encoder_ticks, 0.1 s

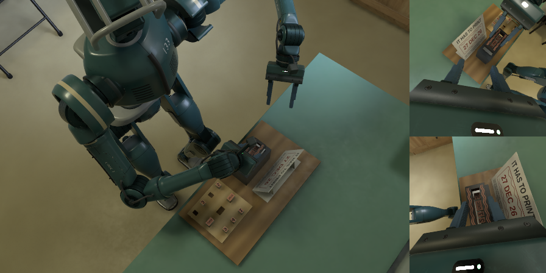R joints 38 10 -41 100 -118 86 -34, 434 65 143, 0 67 -74, 100 0 0, 45. L joints 98 80 -98 124 -76 51 -22, 419 224 233, 32 -56 -77, -87 -50 0, 60. Torso joints 418. Base. Camera 723 -353 1352, -33 27 -90, 75 66 -7
2484,2164,1586,3180,701,3026,1659,45,3158,2963,930,3458,1186,2624,1799,60,418,0,0,2048

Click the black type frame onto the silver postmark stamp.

2482,2165,1584,3177,703,3023,1652,35,3158,2963,930,3459,1186,2624,1799,60,418,0,0,2048
